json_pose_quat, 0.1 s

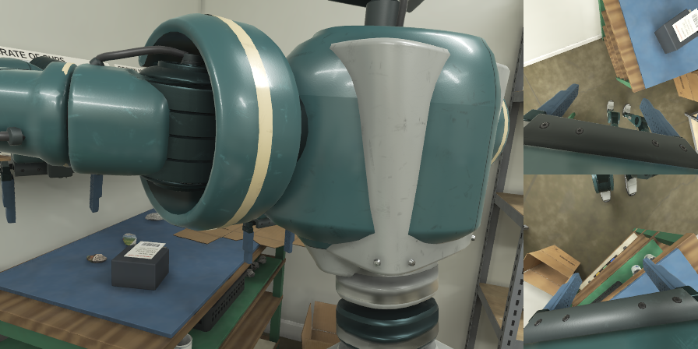R 384 -161 172, 0 0 -100, 0 100 0, 110. L 427 269 324, 25 0 -97, 0 -100 0, 110. Base. Camera -244 381 518, 76 -62 -19, -62 -78 6
{"right": {"position": [0.384, -0.161, 0.172], "rotation": [0.000, 0.000, 1.000, 0.000], "gripper": 0.110}, "left": {"position": [0.427, 0.269, 0.324], "rotation": [0.001, 0.992, -0.001, 0.125], "gripper": 0.110}, "base": [0.000, 0.000, 0.000]}

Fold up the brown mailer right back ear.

{"base": [0.003, -0.004, 0.002]}
